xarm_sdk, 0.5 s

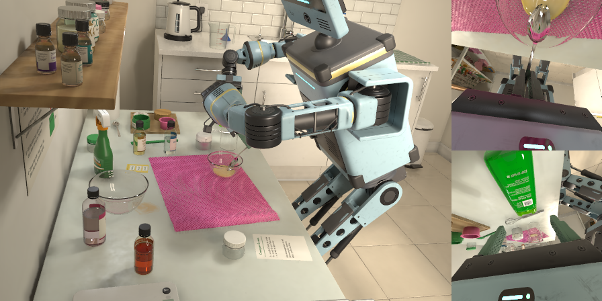R 311 -458 100, 11 63 -76, -98 18 1, 92. L 339 17 122, -63 7 -78, -11 -99 0, 9. Base. Camera 744 1284 714, -23 -88 -43, -97 20 10
right.set_servo_cartesian([311.3, -458.4, 99.6, 179.5, 40.1, -100.4])
right.set_gripper_position(714)
left.set_servo_cartesian([338.9, 17.2, 122.0, -180.0, 39.1, -6.4])
left.set_gripper_position(67)
base.move(0.0, 0.0, 0.0)

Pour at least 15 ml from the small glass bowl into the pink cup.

right.set_servo_cartesian([311.4, -458.6, 99.4, 179.5, 40.1, -100.4])
left.set_servo_cartesian([371.1, 19.1, 122.1, -180.0, 39.2, -6.4])
left.set_gripper_position(4)
base.move(0.0, -0.1, 0.0)
